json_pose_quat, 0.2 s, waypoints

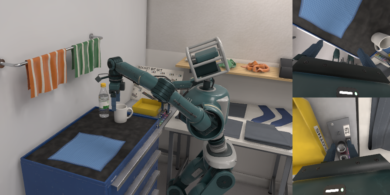R 237 -570 30, 1 0 -100, -96 29 -1, 36. L 493 156 384, 0 0 -100, 0 -100 0, 110. Base. Camera 255 1513 973, 6 -93 -37, -100 -7 2
{"right": {"position": [0.237, -0.570, 0.030], "rotation": [0.002, -0.594, 0.804, -0.002], "gripper": 0.036}, "left": {"position": [0.493, 0.156, 0.384], "rotation": [0.000, 1.000, 0.000, 0.000], "gripper": 0.110}, "base": [0.000, 0.000, 0.000]}

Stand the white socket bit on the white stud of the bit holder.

{"right": {"position": [0.237, -0.570, 0.050], "rotation": [0.003, -0.594, 0.804, -0.002]}}
